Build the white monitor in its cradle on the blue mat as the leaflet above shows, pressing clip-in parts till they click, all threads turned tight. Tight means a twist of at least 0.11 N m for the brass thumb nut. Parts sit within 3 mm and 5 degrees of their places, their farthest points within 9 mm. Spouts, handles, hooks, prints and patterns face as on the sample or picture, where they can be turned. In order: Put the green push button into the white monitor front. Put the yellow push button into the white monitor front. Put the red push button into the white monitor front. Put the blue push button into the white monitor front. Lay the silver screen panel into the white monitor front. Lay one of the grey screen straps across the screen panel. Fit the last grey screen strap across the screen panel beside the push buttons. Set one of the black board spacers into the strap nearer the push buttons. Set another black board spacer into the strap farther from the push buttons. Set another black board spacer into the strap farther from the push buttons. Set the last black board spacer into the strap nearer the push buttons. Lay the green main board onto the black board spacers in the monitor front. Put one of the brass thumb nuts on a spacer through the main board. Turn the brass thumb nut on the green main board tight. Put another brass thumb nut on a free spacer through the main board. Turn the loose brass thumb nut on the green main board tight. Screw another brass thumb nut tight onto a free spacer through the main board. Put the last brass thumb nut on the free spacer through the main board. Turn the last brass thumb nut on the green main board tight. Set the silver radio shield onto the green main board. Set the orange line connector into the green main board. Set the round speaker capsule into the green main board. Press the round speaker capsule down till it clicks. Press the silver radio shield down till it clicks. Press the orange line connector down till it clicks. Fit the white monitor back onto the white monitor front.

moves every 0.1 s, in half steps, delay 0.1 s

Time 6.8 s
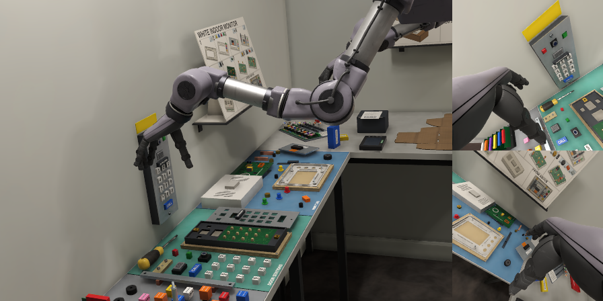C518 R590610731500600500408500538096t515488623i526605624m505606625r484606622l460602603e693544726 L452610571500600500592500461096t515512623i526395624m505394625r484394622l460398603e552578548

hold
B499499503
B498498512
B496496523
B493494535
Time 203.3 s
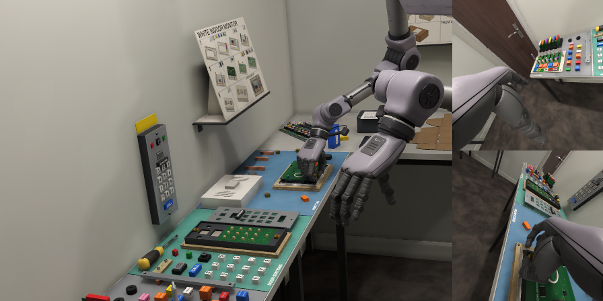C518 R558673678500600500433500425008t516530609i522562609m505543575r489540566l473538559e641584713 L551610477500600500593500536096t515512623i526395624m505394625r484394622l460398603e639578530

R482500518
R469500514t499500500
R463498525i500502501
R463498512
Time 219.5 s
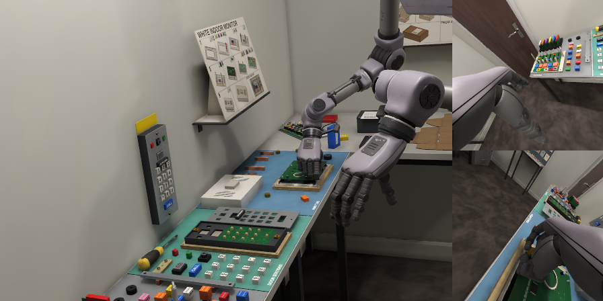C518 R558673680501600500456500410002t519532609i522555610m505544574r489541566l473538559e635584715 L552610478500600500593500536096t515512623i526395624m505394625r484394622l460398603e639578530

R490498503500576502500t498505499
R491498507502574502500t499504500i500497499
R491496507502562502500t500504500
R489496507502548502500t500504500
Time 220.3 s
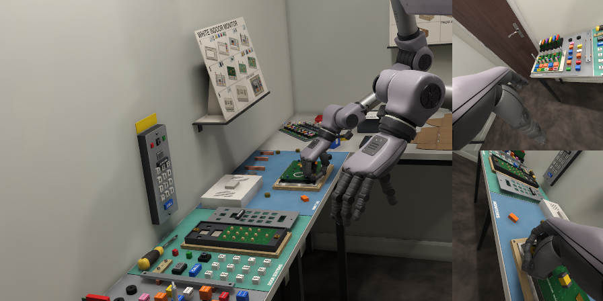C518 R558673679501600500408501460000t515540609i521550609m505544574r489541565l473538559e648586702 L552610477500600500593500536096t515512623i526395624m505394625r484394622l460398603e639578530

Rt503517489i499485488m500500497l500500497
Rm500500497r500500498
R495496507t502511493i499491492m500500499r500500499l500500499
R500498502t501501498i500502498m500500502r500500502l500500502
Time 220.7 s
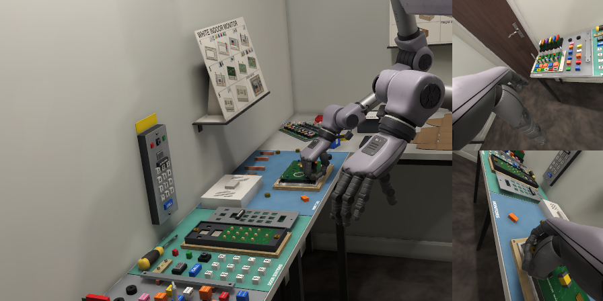C518 R558673679500600500408500461000t515541608i521549609m505544570r489541562l473538556e648586702 L552610477500600500593500536096t515512623i526395624m505394625r484394622l460398603e639578530

R506498499t500494501i501510501m500500504r500499504l500500503
R510500497t500493501i501510501l500500503
R513498494i501508502r500500502
R513498492
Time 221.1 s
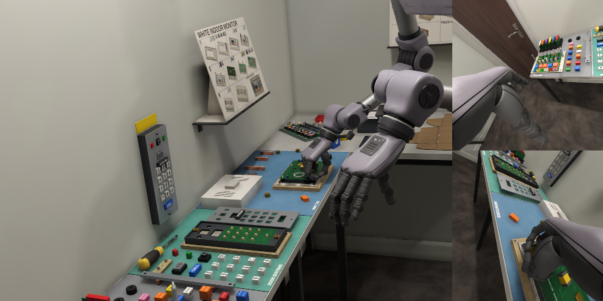C518 R559673678500600500408500460000t515535608i522558609m505544574r489540566l473538559e650585701 L551610478500600500593500536096t515512623i526395624m505394625r484394622l460398603e639578531

R509498495i500501500
Rt500499500
hold
hold
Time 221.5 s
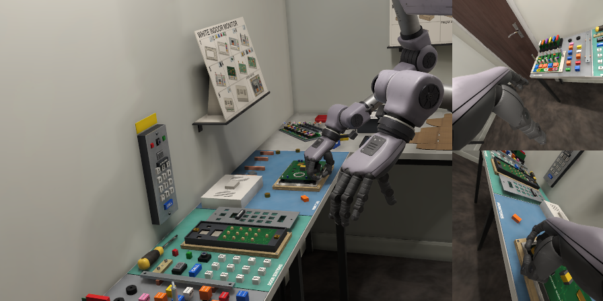C518 R561673677500600500408500461003t515533608i522560609m505544574r489540566l473538559e651585701 L551610478500600500593500536096t515512623i526395624m505394625r484394622l460398603e639578530

hold
R498494500500492500500t500496500i500503500
R498486500500484500500t500493500i500507500
R498480502500478500500
R498482502500472500500
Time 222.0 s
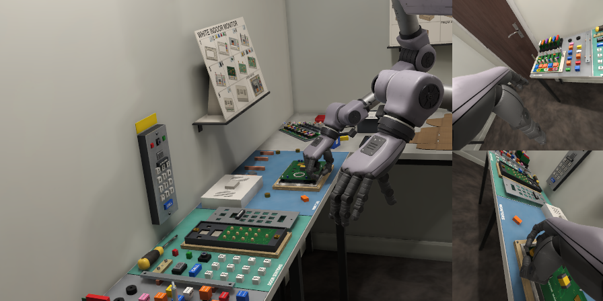C518 R560670677500600500413500452012t515528608i523566609m505544574r489540566l473538559e651584704 L551610478500600500593500536096t515512623i526395624m505394625r484394622l460398603e639578530

R496490502500468500500
R494496501500466500500
R494498501500464500500
R494498503500462500500
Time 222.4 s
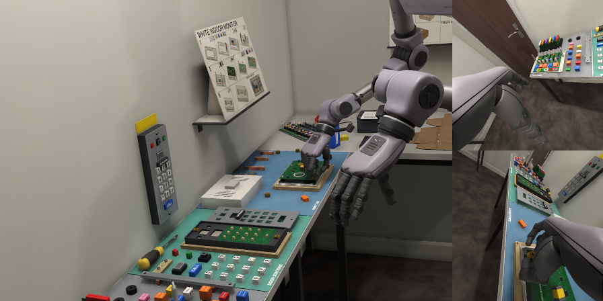C518 R559669678500600500427500431014t515526608i523567609m505544574r489540566l473538559e646583711 L551610478500600500593500536096t515512623i526395624m505394625r484394622l460398603e639578530

R492498503498462500500
R492500503498462500500
R494500503500464500500
R494500503500462498500
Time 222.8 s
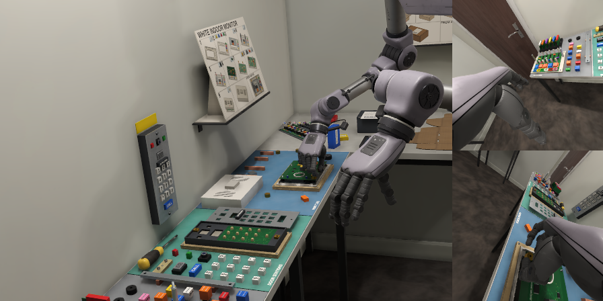C518 R558669678499600500449500414014t515526608i523567609m505544574r489540566l473538559e638583716 L551610478500600500593500536096t515512623i526395624m505394625r484394622l460398603e639578530

R494500503500462498500
R492498503500462500500
R494498501500464500500
R492500503500464500500
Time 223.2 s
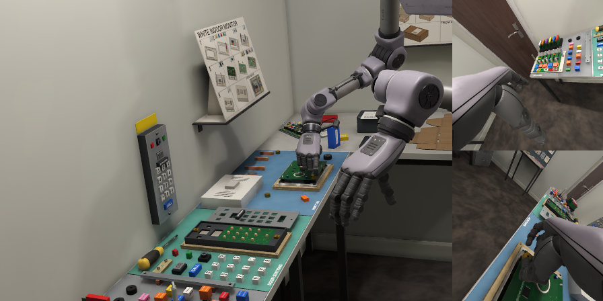C518 R557669679500600500475500403014t515526608i523567609m505544574r489540566l473538559e630583718 L551610478500600500593500536096t515512623i526395624m505394625r484394622l460398603e639578530

R492500503500464500500
R494500501500468498500
R496502500500472498500
R496502500500478500500
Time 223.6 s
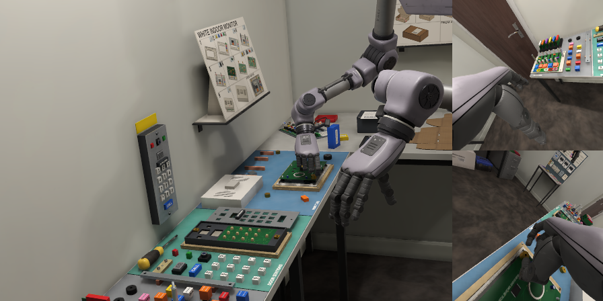C518 R556669679500600500500500400014t515526608i523567609m505544574r489540566l473538559e623584717 L551610478500600500593500536096t515512623i526395624m505394625r484394622l460398603e639578531

R498508502500486500500
R500514500500492500500
R498516498500496500500
R498516500
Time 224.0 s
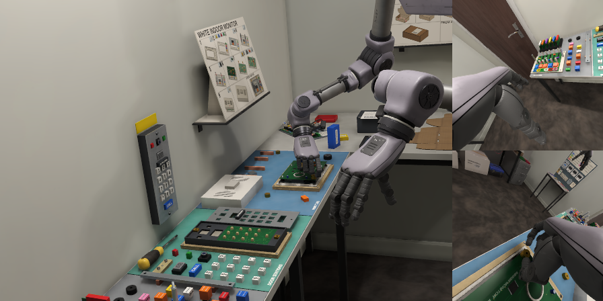C518 R555671679500600500507500400014t515526608i523567609m505544574r489540566l473538559e620585715 L551610478500600500593500536096t515512623i526395624m505394625r484394622l460398603e639578531

R500510500
R500504500
R500502500
hold
hold
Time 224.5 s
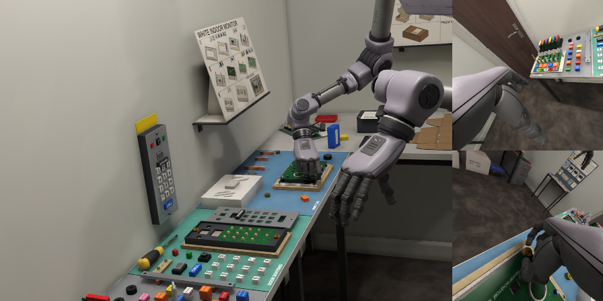C518 R555673679500600500507500400014t515526608i523567609m505544574r489540566l473538559e619586714 L551610478500600500593500536096t515512623i526395624m505394625r484394622l460398603e639578530

hold
hold
R500498500
hold
R500500500
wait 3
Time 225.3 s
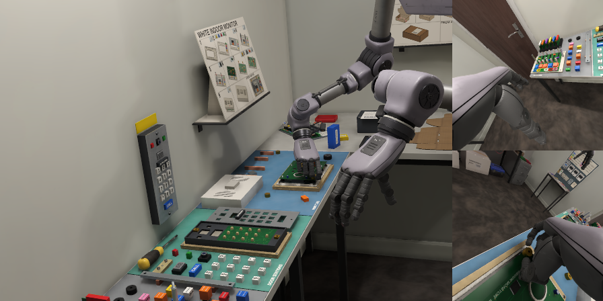C518 R555673679500600500507500400014t515526608i523567609m505544574r489540566l473538559e620586714 L551610478500600500593500536096t515512623i526395624m505394625r484394622l460398603e639578530

Rt501504500i500497500
R500500498500502500500t500505500i499495500
hold
R500500500500506500500i500495500
R498500500500518500500t500497500i499495500
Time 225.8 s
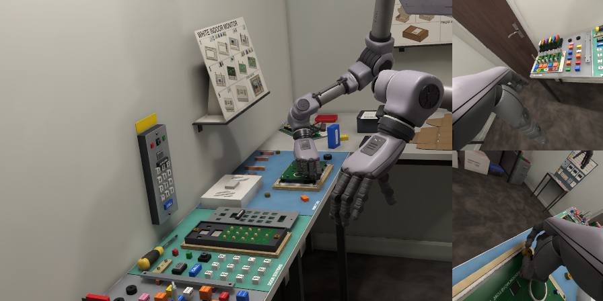C518 R555673679500600500505500400007t515531608i522561609m505544574r489540566l473538559e620586714 L551610478500600500593500536096t515512623i526395624m505394625r484394622l460398603e639578530

R500500500500532500500i499495500
R500500502500552500500t500499500i500499500
R500500504500566500500t501506498i500496497m500500499r500500498l500500499
R500502504500574500500t501512496i499491494m500500497r500500497l500500497
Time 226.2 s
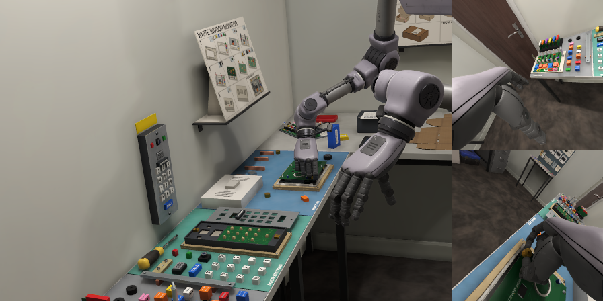C518 R555673679500600500471500404006t515530608i522559610m505544574r489540566l473538559e628584716 L551610478500600500593500536096t515512623i526395624m505394625r484394622l460398603e639578530

R498502502500576500500t502516493i499486491r500500497
R498500502500574500500t503515493i499485490m500500497r500500497
R498500504500572502500t504513494i499487492m500500497r500500497l500500498
R498500502502562502500t504512495m500500497r500500497l500500498
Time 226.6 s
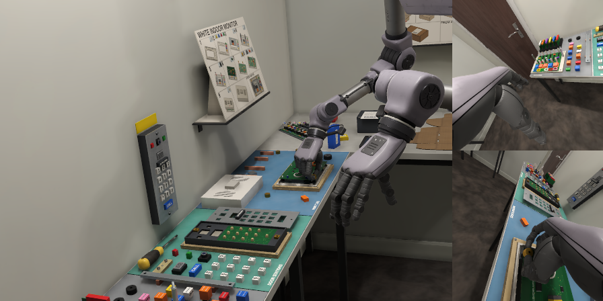C518 R555673679500600499425500434003t514533607i522558609m505544570r489540562l473538556e641585710 L551610477500600500593500536096t515512623i526395624m505394625r484394622l460398603e639578530

R498498502502548500500t503509496i499490494m500500497r500500497l500500498
R498500502500528500500t504511495i499488493m500500497r500501497l500501498
Rt505513494i499486492m500500497r500501497l500501498
Rt505515493i499485491m500500497l500501498
